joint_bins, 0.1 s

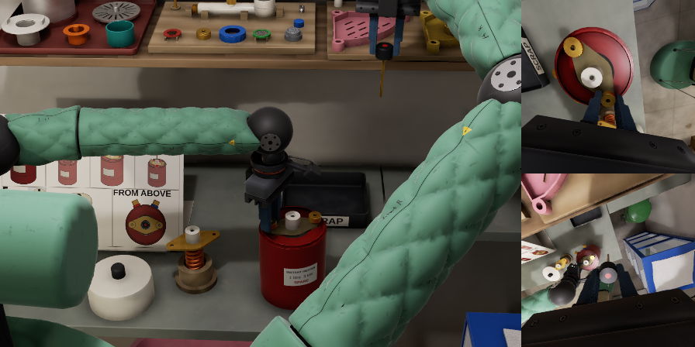R joints -45 142 51 74 -55 93 -155, 879 -375 526, 0 1 -100, 0 -100 -1, 30. L joints 93 10 -93 88 -87 88 147, 767 -179 192, 0 0 -100, -94 34 0, 24. Torso joints 644. Camera -481 -397 1182, 81 15 -57, 17 -98 -2

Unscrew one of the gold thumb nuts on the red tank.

128 128 128 128 128 128 128 0 128 128 128 128 128 128 120 90 128
